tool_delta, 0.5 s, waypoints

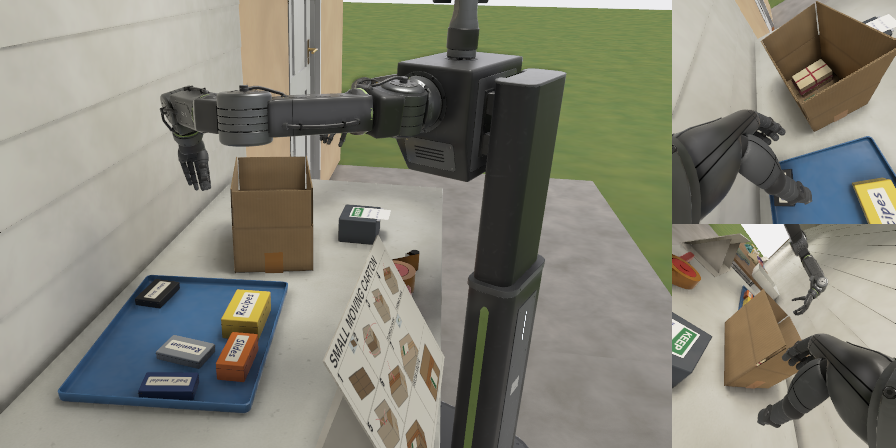R 2 501 1797, -32 93 -19, -47 -33 -82, 70, tips 13 -2 104, 17 80 105, 4 81 105, -10 82 102, -23 82 89. L -292 469 1302, 21 94 -28, 20 -32 -93, 75, tips 13 4 104, 18 -83 105, 3 -83 105, -11 -84 102, -23 -82 89. Base. Camera 746, 1 40 92, 100 -1 0

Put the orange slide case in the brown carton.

R501501500t500500500m500500500r499501500l500501500 L457659622504517452500t500500500i500499500m500500500r500500499l500499499 B500500500
